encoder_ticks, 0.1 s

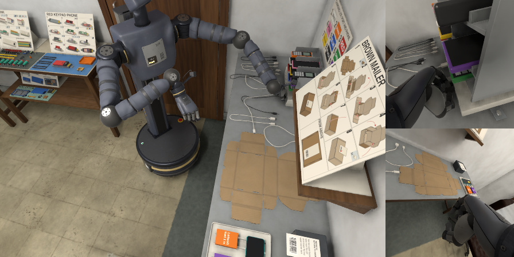R joints 73 29 -72 118 -136 100 -103, 503 -59 969, 0 0 -100, 100 0 0, 12, tips 17 28 106, 17 66 108, 6 44 74, -10 40 66, -22 39 60. L joints 80 40 -116 50 -114 83 -15, 596 555 795, 31 32 -90, 71 -70 0, 5, tips 14 -33 106, 18 -61 109, 7 -45 63, -10 -43 56, -22 -42 51. Torso joints 663. Base. Camera 1133 -464 1804, -54 34 -77, 60 80 -6
2881,2381,1234,3394,501,3182,875,12,17,28,106,17,66,108,6,44,74,-10,40,66,-22,39,60,2959,2505,724,2613,745,2988,1874,5,14,-33,106,18,-61,109,7,-45,63,-10,-43,56,-22,-42,51,663,0,0,2048

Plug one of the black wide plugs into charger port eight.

2881,2380,1233,3392,501,3182,875,12,17,27,106,17,66,108,6,44,73,-10,40,66,-21,39,59,2956,2502,726,2601,748,2981,1866,10,14,-29,107,17,-64,109,7,-45,63,-10,-44,56,-22,-42,51,663,0,0,2048
